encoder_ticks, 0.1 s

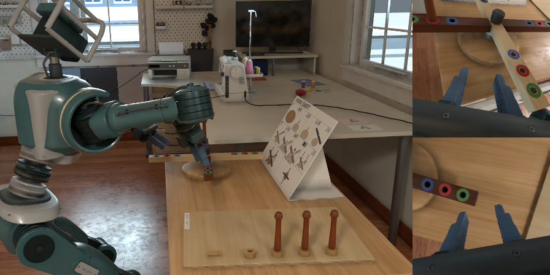R joints 119 61 -121 135 -107 72 81, 401 -232 135, 39 -4 -92, -9 -100 0, 42. L joints 19 47 -28 119 -110 50 -19, 467 123 86, 47 -71 -52, -83 -56 1, 40. Torso joints 264. Base. Camera -391 -1362 625, 56 78 -29, 81 -59 -1
3407,2739,672,3584,836,2870,2969,42,2267,2585,1734,3399,801,2614,1834,40,264,0,0,2048

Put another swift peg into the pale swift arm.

3421,2856,657,3592,820,2919,2949,42,2267,2585,1734,3400,799,2615,1836,40,264,0,0,2048
